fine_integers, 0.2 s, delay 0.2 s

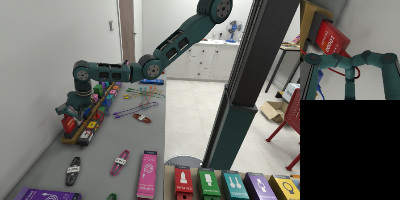R 633 334 158, 75 14 -65, 63 12 76, 1, tips 0 -5 133, 9 5 136, -9 5 136. Base. Camera 106 763 580, 24 -81 -53, -96 -30 1
63285,33448,15842,15595,18837,8713,72,0,-476,13306,914,528,13620,-924,533,13609,0,0,0

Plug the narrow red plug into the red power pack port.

63160,33420,14219,15644,18998,8519,2076,0,1390,11649,-1895,-1077,10335,1894,-1077,10330,1,0,5
